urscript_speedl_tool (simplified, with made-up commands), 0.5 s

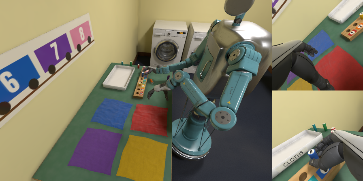R 77 761 1123, -84 46 -27, -32 -1 95, 18, tips 16 31 125, 21 64 125, 5 64 125. L 151 625 639, 0 100 0, 98 0 -20, 96, tips 15 12 123, 21 -106 124, 4 -106 125. Base. Camera 818, 0 66 75, 100 -1 0

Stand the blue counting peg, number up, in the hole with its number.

right: speedl(in_tool([0.000, 0.000, 0.000, 0.00, 0.00, 0.00]), a=5)
right: rq_move(178)
right: set_thumb([0.000, -0.019, 0.002])
right: set_index([0.000, 0.017, 0.001])
right: set_middle([0.000, 0.017, 0.001])
left: speedl(in_tool([0.000, 0.000, 0.000, 0.00, 0.00, 0.00]), a=5)
left: rq_move(0)
left: set_thumb([0.000, 0.000, 0.000])
left: set_index([0.000, 0.000, 0.000])
left: set_middle([0.000, 0.000, 0.000])
set_base([0.000, 0.000, 0.000])
